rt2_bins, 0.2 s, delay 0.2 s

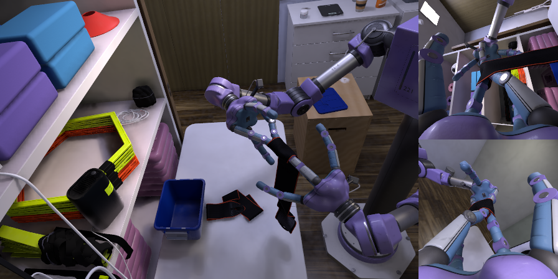R 683 -134 546, 0 99 -14, 100 -1 -9, 0, tips 0 -11 182, 116 0 177, 0 7 182, -115 0 177. L 674 -65 523, 1 -99 17, -49 -15 -86, 0, tips 0 10 182, 116 0 177, 0 -9 183, -116 0 177. Camera 1078 303 1140, -30 -66 -69, -83 54 -15

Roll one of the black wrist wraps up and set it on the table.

0 128 128 128 128 128 128 255 128 128 128 128 128 128 128 128 128 128 128 128 130 131 134 152 181 134 255 128 128 128 128 128 128 128 128 128 128 128 128
